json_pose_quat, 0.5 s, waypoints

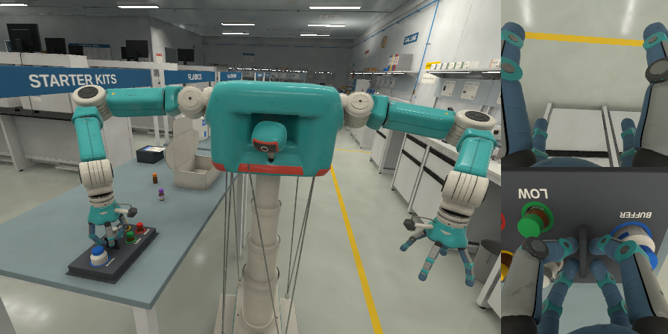R 312 -467 57, 0 1 -100, 60 -80 -1, 20, tips 0 -17 123, 15 0 124, 0 16 123, -16 0 124. L 379 417 102, -1 0 -100, -77 -64 0, 126, tips 0 73 124, 73 0 123, 0 -73 123, -73 0 123. Base. Camera 898 -52 538, -93 -2 -36, -4 100 4
{"right": {"position": [0.312, -0.467, 0.057], "rotation": [0.006, -0.948, -0.318, 0.000], "gripper": 0.020, "thumb": [0.000, -0.017, 0.123], "index": [0.015, 0.000, 0.124], "middle": [0.000, 0.016, 0.123], "ring": [-0.016, 0.000, 0.124]}, "left": {"position": [0.379, 0.417, 0.102], "rotation": [0.000, -0.906, 0.424, 0.005], "gripper": 0.126, "thumb": [0.000, 0.073, 0.124], "index": [0.073, 0.000, 0.123], "middle": [0.000, -0.073, 0.123], "ring": [-0.073, 0.000, 0.123]}, "base": [0.000, 0.000, 0.000]}

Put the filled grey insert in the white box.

{"right": {"gripper": 0.000, "thumb": [0.000, -0.010, 0.122], "index": [0.007, 0.000, 0.121], "middle": [0.000, 0.005, 0.121], "ring": [-0.008, 0.000, 0.121]}, "left": {"index": [0.072, 0.000, 0.123], "middle": [0.000, -0.072, 0.123], "ring": [-0.072, 0.000, 0.123]}}
